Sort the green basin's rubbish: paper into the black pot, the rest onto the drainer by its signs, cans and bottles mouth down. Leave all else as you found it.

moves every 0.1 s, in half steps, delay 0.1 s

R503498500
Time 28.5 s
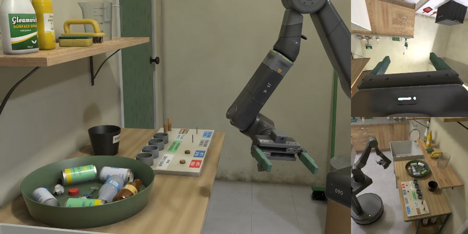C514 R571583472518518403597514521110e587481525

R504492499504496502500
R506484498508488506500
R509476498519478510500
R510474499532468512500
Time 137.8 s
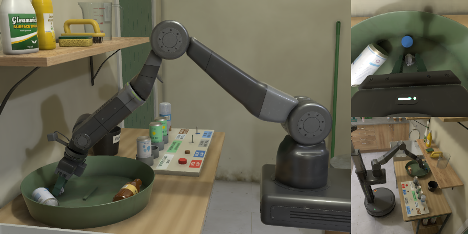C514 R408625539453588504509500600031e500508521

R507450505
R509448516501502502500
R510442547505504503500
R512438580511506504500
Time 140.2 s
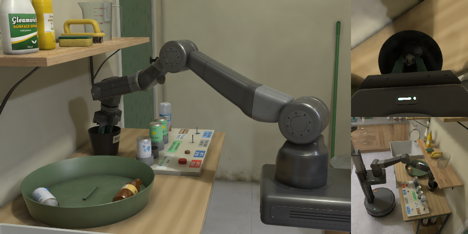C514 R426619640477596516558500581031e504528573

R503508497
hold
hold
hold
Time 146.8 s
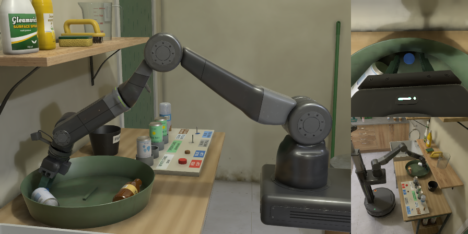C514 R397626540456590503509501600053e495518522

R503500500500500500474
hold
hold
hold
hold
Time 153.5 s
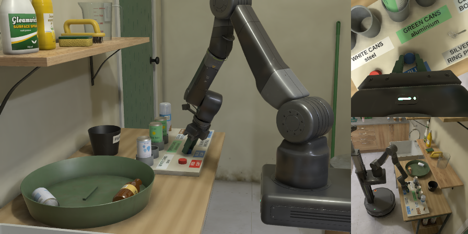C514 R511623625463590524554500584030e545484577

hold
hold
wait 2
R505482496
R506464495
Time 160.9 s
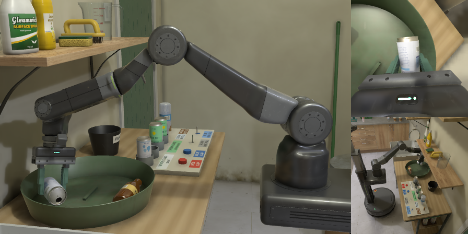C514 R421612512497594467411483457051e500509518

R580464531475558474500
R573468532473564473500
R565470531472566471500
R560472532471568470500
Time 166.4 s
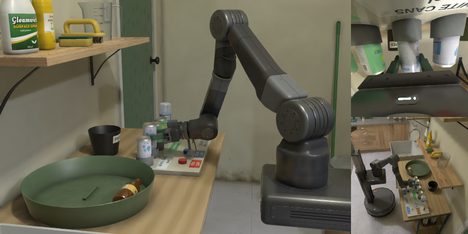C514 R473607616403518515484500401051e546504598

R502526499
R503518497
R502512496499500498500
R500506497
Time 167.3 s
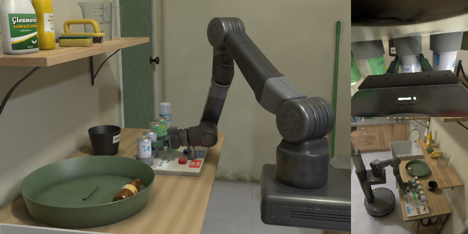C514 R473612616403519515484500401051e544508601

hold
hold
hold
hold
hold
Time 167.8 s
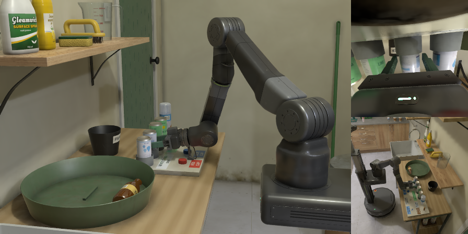C514 R473612616403519515484499401068e544508601

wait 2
R517490495
R537482491
R556472485499500498500
R564468476496498498500
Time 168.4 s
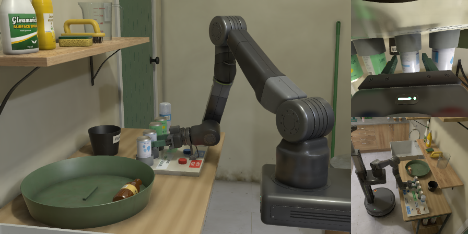C514 R478610615403519515484499401068e549504600

R568458450488490495500
R566454426482480489500
R554454407481468485500
R545460399481456479506
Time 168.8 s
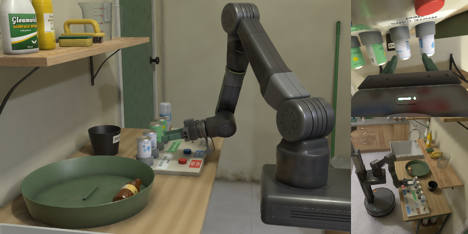C514 R493600601404527500497489401068e559491593

R535466397487450474500
R529470397494448468500
R522474398499446466500
R515478402505444463500
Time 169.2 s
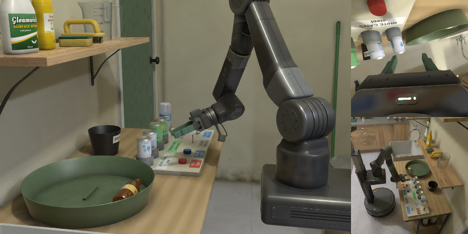C514 R500593580418545464530480407074e560477575

R507484406511444461500
R502488408518444460500
R497492412522446462500
R493494416526448463500
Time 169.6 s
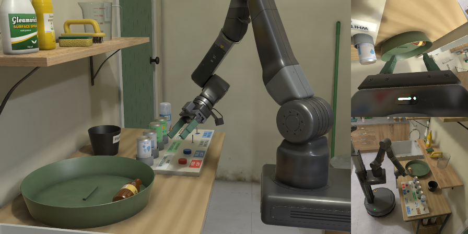C514 R500591563448566446555478420074e556469555

R488496420532448467500
R482498425536450468500
R476504430540452470500
R470506433544454474500
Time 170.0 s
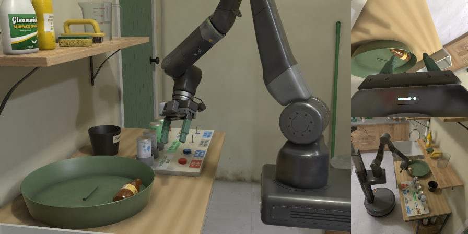C514 R496591545492589455578478442074e551466538

R463510437548458479500
R457514442551462485500
R449520449552464489500
R441524454553468493500
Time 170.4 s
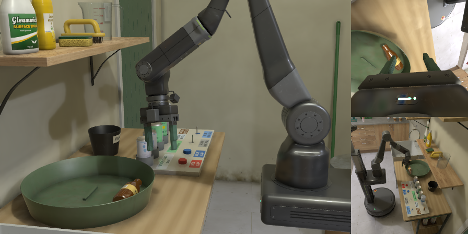C514 R487594532512599491590485460074e542469522

R432532459555472499500
R429538461552476505500
R428546467541480507500
R436552476528486505500
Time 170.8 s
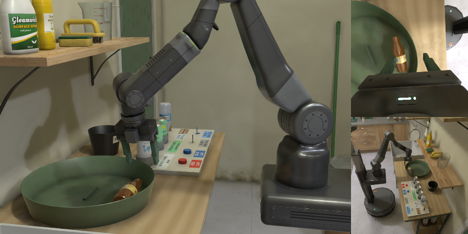C514 R471602524509595529597498474074e529479506

R458546489517494501500
R480534499508498501500
R494520502
R500512503500500500500
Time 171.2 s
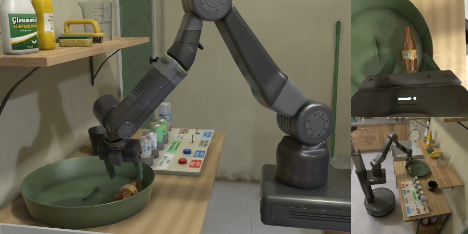C514 R465610522508592538597501477074e521486502

hold
hold
R501498502
hold
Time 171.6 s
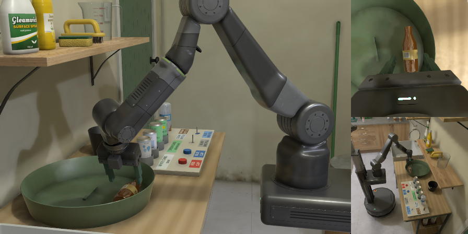C514 R465611522508592538597500477074e520487501

hold
hold
R503500503
R504500505
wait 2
R501498502
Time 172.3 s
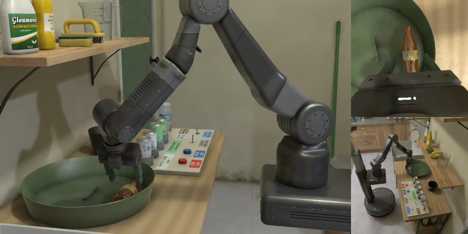C514 R465611523508592537597500477074e520487502

hold
R501504502
R504514502499500498500
R505526503
R505536506
R505542509
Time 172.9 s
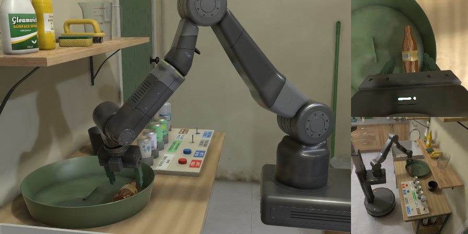C514 R465616523509592537597500477074e517490501

R504544510
R505538509
R504528507
R504516505
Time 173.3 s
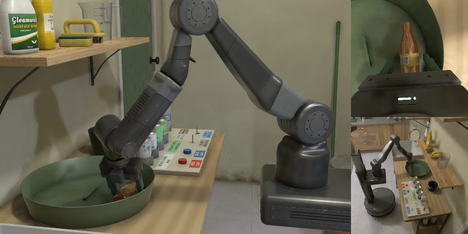C514 R466624525509592537597499477074e513494501

R503508503
R501504502
hold
hold
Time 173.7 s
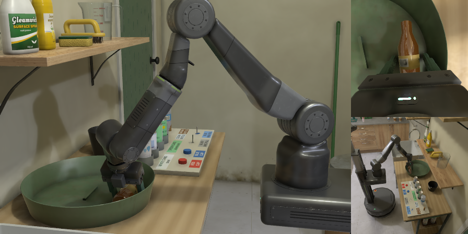C514 R466626525509592537597500477074e512495501

R501498502500500500472
hold
hold
hold
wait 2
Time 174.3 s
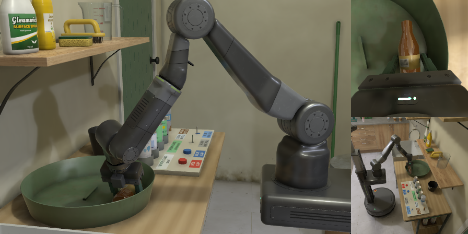C514 R466626525509592537597500477049e512495501

hold
hold
R502480499
R503458497
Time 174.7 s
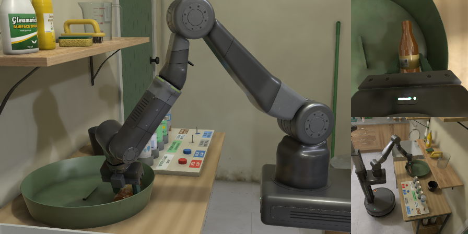C514 R466625525509592537597499477048e512495501

R507440502498502504500
R515430511497504505500
R532414530491510508500
R548402548485518510500
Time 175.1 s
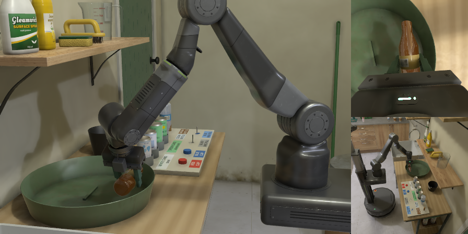C514 R470607529507594532596503472048e523483506

R557402562481526514500
R558412566478530514500
R556422573475534517500
R554428580473538518500
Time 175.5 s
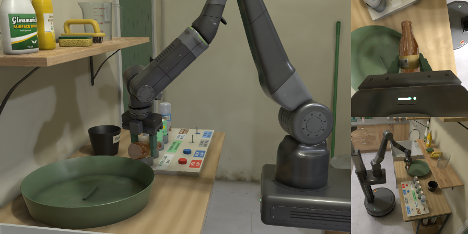C514 R481591541501599517588507453048e544468519

R553438587475542520500
R549446592476544518500
R543456598477544520500
R540464603479544521500
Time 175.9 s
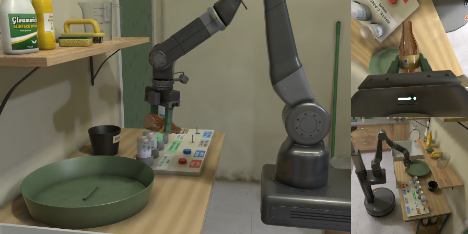C514 R492578564487599498564507424048e561462529

R537472606482546522500
R534478608484546522500
R531484614484544522500
R529488618486544523500
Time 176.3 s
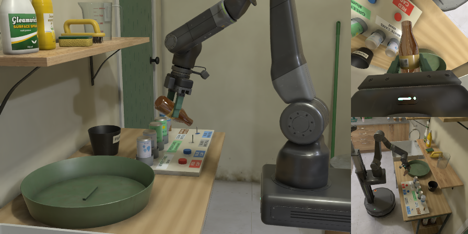C514 R498574584471596493538505408048e568461537

R526492621487544525500
R525496622490542525500
R520498626493538525500
R519500627493536525500
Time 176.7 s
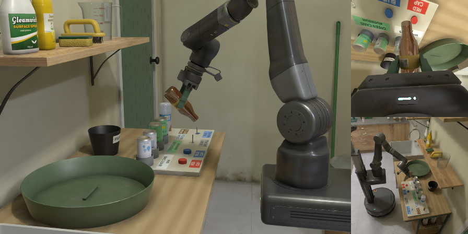C514 R504573615450587498505500400048e568463550

R515502628494534527500
R512504631497532530500
R507506632500530530500
R503508633501528528500
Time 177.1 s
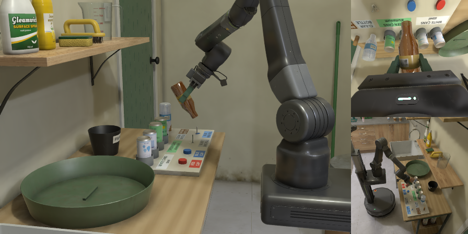C514 R506575643434574508482495402048e568470567

R497508633504524529500
R493508634507522529500
R487510634508520527500
R480512632509518529500
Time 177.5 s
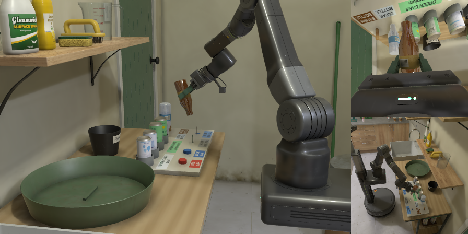C514 R505577669424561521470494405048e568481585

R470516630511516528500
R464520625513512523500
R455524609514506519500
R449526590513502515500
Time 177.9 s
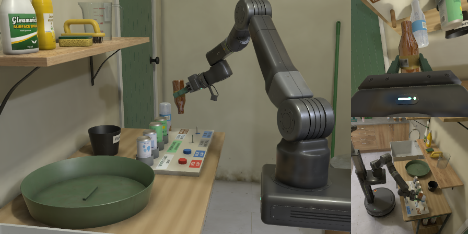C514 R497582698416544532463496407048e565498603

R449526563512500511500
R454522538508498506500
R468514518505498503500
R480508507504498502500
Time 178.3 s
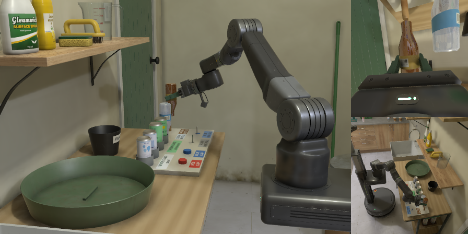C514 R489587707414539533464499407048e561511610

hold
hold
hold
hold
R500498497
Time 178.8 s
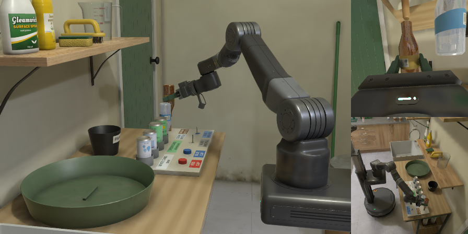C514 R488587707414538533464500407048e561512611

hold
R499498496
R500498494
R500496494
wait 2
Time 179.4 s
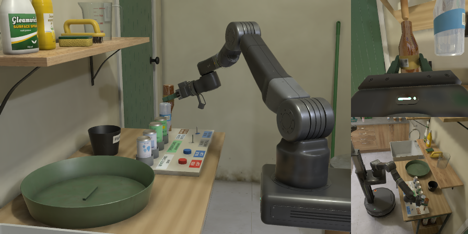C514 R488587706414538533464500407048e560512611

hold
R502500499
R502502499
R503506497
R503508497
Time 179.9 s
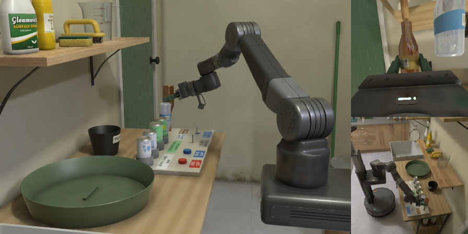C514 R488588706414538533464500407048e560512611

R502512499
R502516499
R500522497
R500526497
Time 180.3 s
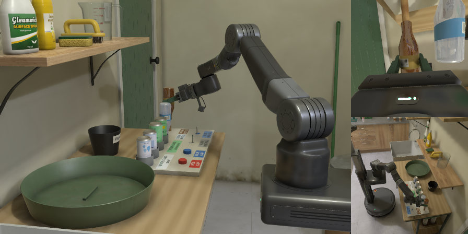C514 R488593706414538533464500407048e560515612

R500532497
R503536497
R503536497
R502532499
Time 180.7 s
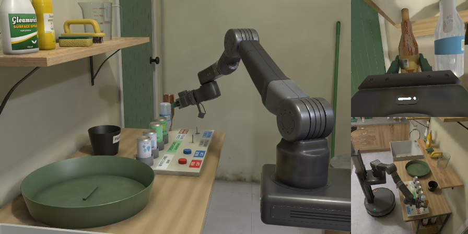C514 R488600706414538533464500407048e560519614

R500526497
R502516499
R503510497
R503506497
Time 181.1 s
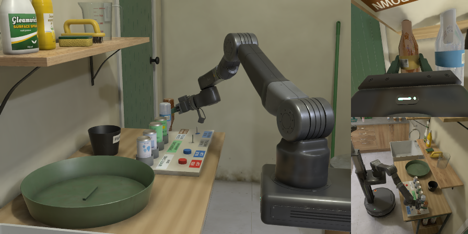C514 R488604706414538533464500407048e560522616

hold
hold
R500500497500502500520
hold
hold
